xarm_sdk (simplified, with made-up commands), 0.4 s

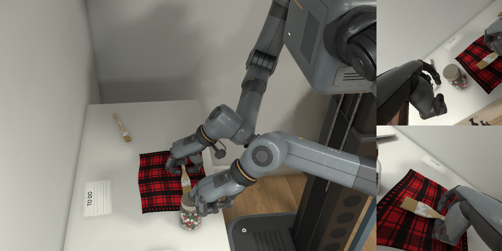R 429 58 22, 1 0 -100, 98 -18 1, 7, tips 17 28 108, 25 60 109, 6 45 64, -13 42 57. L 381 270 112, 0 0 -100, -100 0 0, 10, tips 18 -28 107, 26 -65 109, 6 -44 75, -13 -40 67. Camera 507 854 857, -9 -77 -63, -99 10 1
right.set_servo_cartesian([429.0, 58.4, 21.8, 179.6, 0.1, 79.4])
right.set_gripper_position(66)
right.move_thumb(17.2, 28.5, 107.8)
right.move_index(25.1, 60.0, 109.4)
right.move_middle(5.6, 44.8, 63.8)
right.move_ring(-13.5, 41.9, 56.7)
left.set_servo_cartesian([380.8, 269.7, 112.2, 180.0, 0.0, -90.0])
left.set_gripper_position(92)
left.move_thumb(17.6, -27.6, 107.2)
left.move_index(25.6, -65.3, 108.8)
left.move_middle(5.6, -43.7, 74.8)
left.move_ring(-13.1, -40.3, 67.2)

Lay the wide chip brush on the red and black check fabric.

right.set_servo_cartesian([427.7, 54.8, 11.1, 179.1, 0.0, 78.0])
right.set_gripper_position(0)
right.move_thumb(18.3, 33.4, 105.9)
right.move_index(25.2, 53.7, 106.5)
right.move_middle(5.6, 44.9, 63.8)
right.move_ring(-13.3, 41.5, 56.9)
left.set_gripper_position(93)
left.move_thumb(17.4, -27.5, 107.2)
left.move_index(25.6, -65.3, 108.5)
left.move_middle(5.6, -43.7, 74.6)
left.move_ring(-13.1, -41.1, 66.9)
